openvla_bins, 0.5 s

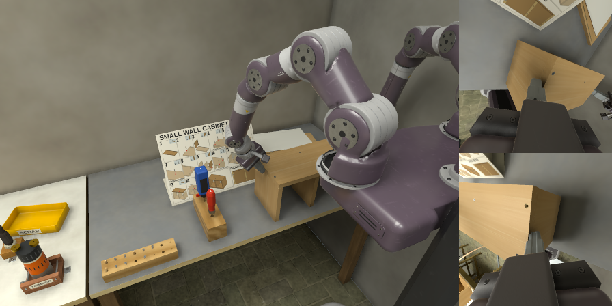R 484 -13 1188, -51 77 40, 66 4 75, 0. L 119 61 1088, 46 53 72, 69 -72 9, 0. Base. Camera 1659, -2 -82 -57

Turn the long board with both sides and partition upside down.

125 126 139 132 127 129 0 123 126 138 131 128 129 0 128 128 128
